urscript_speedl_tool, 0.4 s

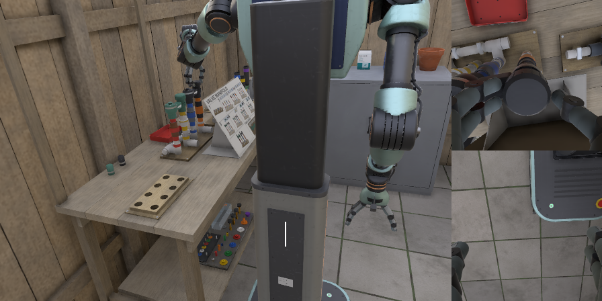R 449 766 913, 0 100 0, -93 0 37, 126, tips 0 -75 146, 12 74 147, -12 74 147. L -178 386 1606, 0 100 0, 58 0 81, 55, tips 0 37 146, 12 -36 147, -12 -36 146. Base. Camera 1451, -3 43 90, 100 8 0

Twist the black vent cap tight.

speedl(in_tool([0.000, 0.000, 0.000, 0.00, 0.00, 0.00]), a=5) # right
rq_move(0) # right
set_thumb([0.000, 0.000, 0.000]) # right
set_index([0.000, 0.000, 0.000]) # right
set_middle([0.000, 0.000, 0.000]) # right
speedl(in_tool([0.002, -0.001, 0.001, 0.00, 0.00, 0.04]), a=5) # left
rq_move(163) # left
set_thumb([0.000, -0.013, -0.001]) # left
set_index([0.000, 0.012, 0.000]) # left
set_middle([0.000, 0.012, 0.002]) # left
set_base([0.000, 0.000, 0.000])
